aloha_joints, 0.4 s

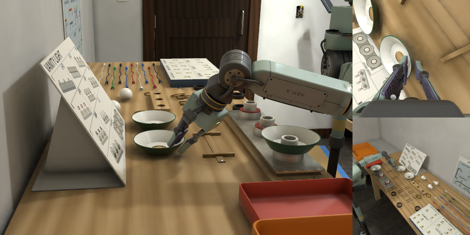R joints -75 85 76 96 76 74 -59, 782 148 883, 36 -44 -82, -53 63 -57, 17. Torso joints 607. Base. Camera 1029 1040 1253, -24 -92 -31, -97 25 1
[-1.314, 1.478, 1.334, 1.671, 1.330, 1.292, -1.032, 0.14, 0.607, 0.000, 0.000, 0.000]

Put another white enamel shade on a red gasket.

[-1.309, 1.475, 1.340, 1.672, 1.337, 1.284, -1.038, 0.00, 0.607, 0.000, 0.000, 0.000]
